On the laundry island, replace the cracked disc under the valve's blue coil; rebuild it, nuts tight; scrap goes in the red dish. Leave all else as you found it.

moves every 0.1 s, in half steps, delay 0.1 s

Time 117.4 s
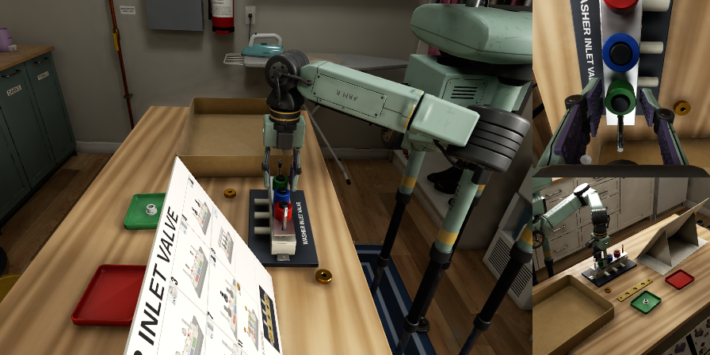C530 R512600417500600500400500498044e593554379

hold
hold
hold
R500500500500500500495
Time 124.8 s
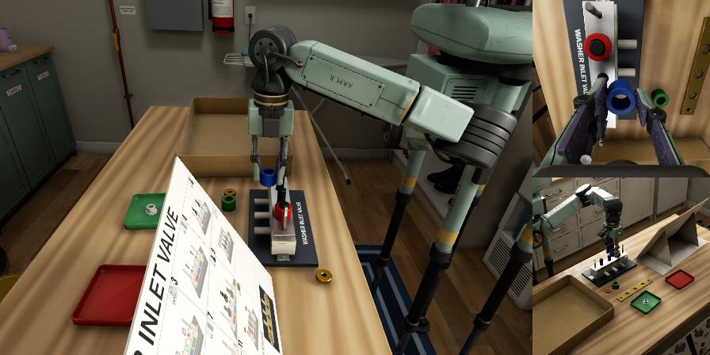C530 R504588404501600500400501498033e585553380

R421582500
R432586498
R454578499
R474566499
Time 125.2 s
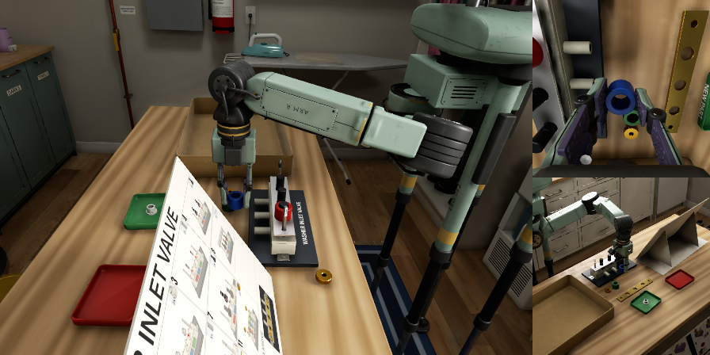C530 R487603403501600500400501498033e572559381

R488546499
R497534500
R500516500
hold
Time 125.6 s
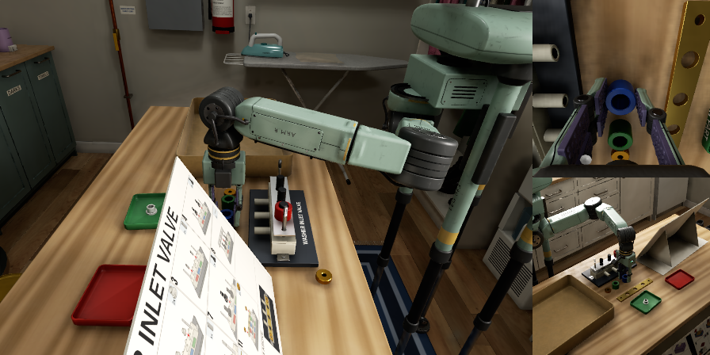C530 R482616403500600500400500498033e569565381

hold
hold
hold
R500500500500500500513
hold
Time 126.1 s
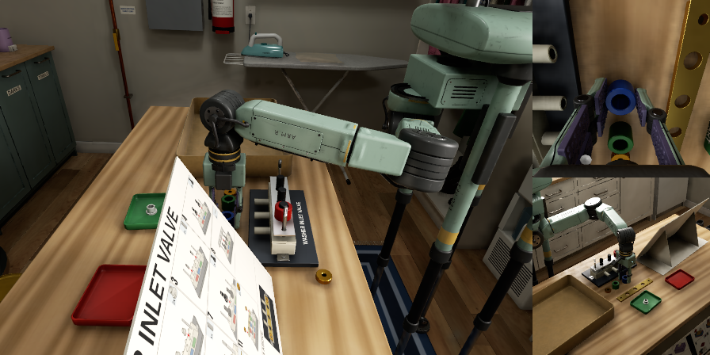C530 R482617403500600500400500498033e569565380

hold
hold
hold
hold
R500488500
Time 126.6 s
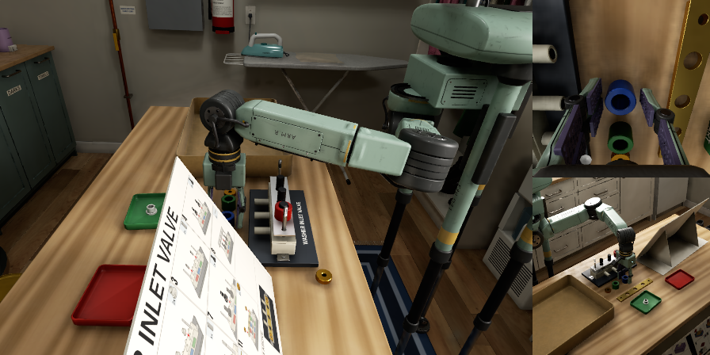C530 R482617403500600500400500498046e569565380

R500464500
R507440497
R517426493
R534426487
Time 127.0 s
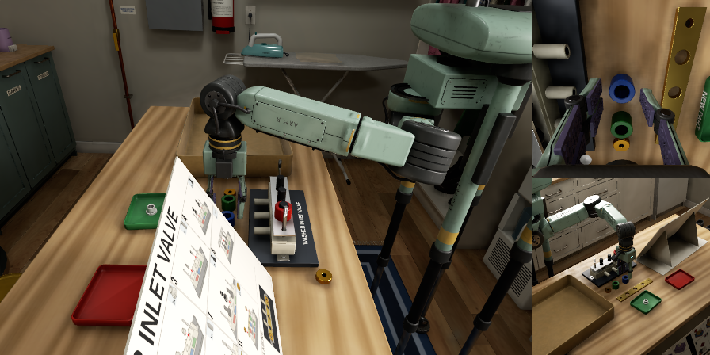C530 R483610403500600500400500498046e570562381

R548428481
R563436474
R574444469
R579460466
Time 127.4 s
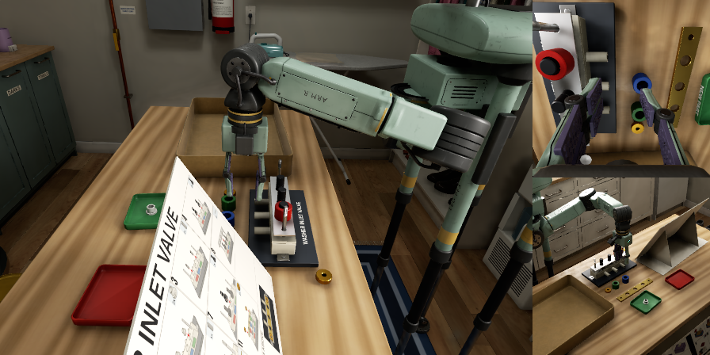C530 R494593398500600500400500498046e578555381

R581476467
R570494471
R552508479
R529512487
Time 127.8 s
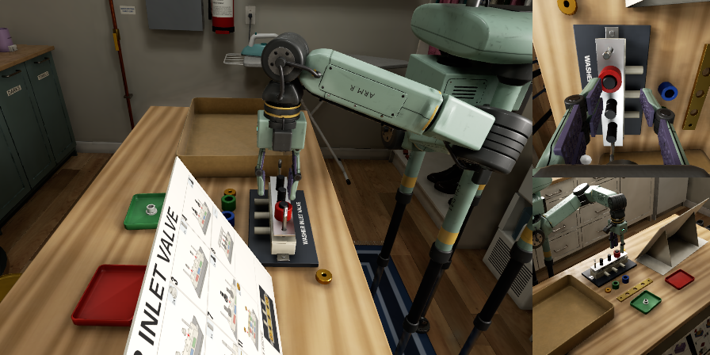C530 R510589392500600500400500498046e594554379

R512506494
hold
hold
hold
hold
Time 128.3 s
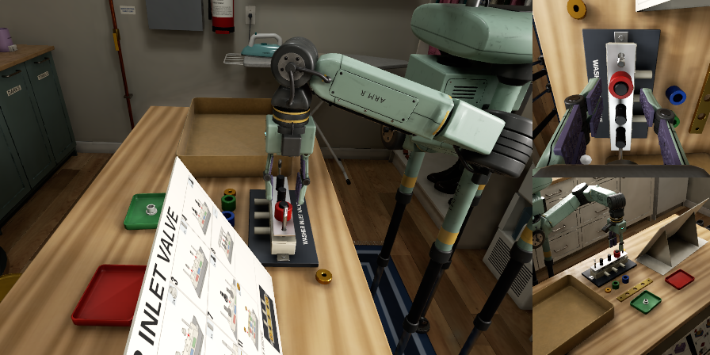C530 R513590391500600500400500498046e598555378

R499528502
R499552502
R500552500
R501532498
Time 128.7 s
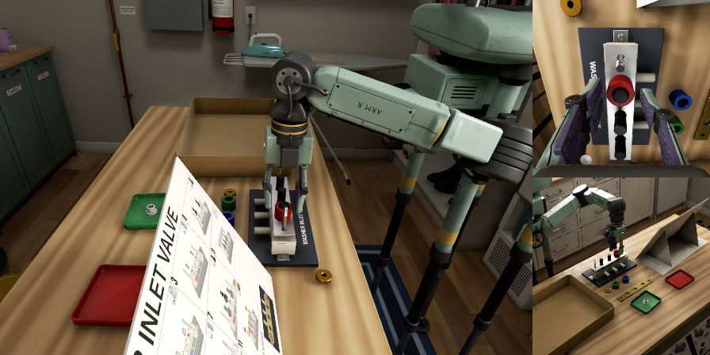C530 R512597391500600500400500498046e599558377

R500514500
hold
R500500500
R501500498500500500482
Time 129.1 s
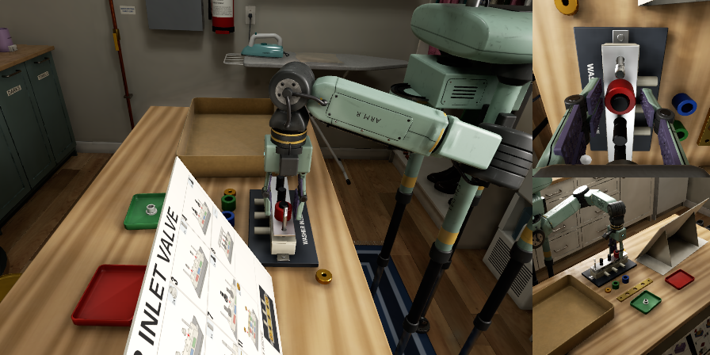C530 R512600391500600500400500498046e599560377

hold
R500500500
hold
hold
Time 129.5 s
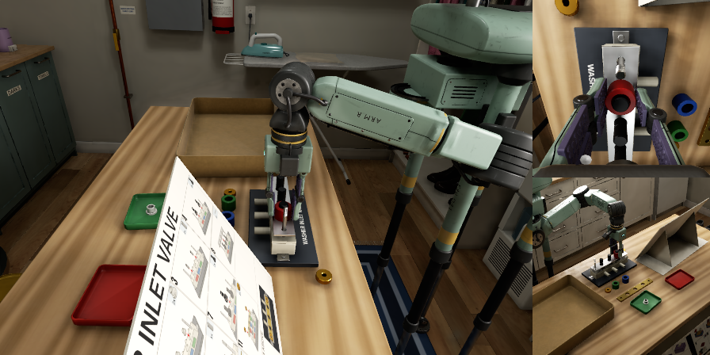C530 R513600391500600500400500498034e599560377

hold
hold
hold
R500482500
R500464500
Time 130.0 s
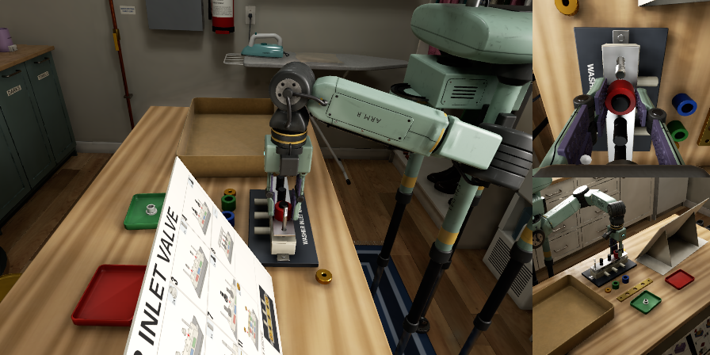C530 R513600391500600500400500498033e599560377

R500450500
R497446500
R487452501
R470466501
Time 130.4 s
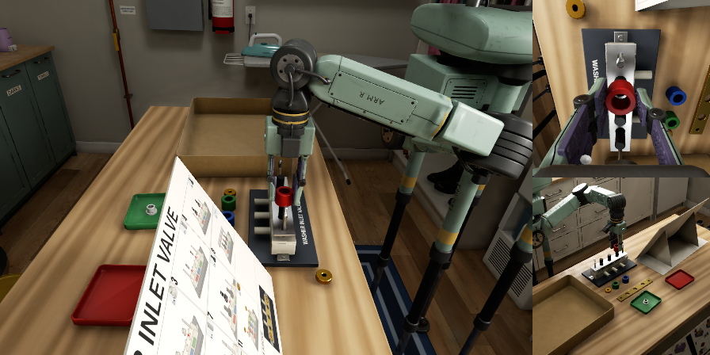C530 R512591391500600500400500498033e598556378

R447498499
R424528500
R413554501
R411570500
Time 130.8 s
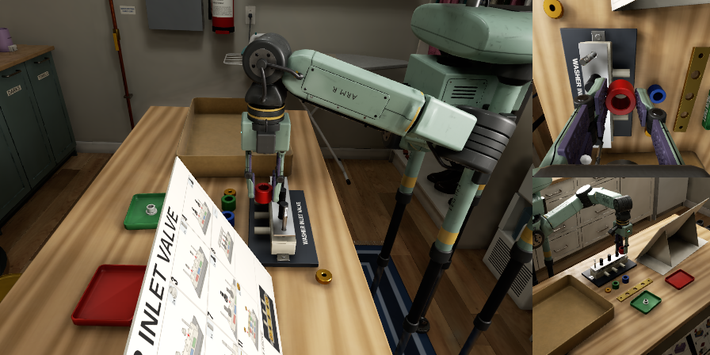C530 R500591391501600500400501498033e587554379

R418582500
R431586500
R451578499
R471566499
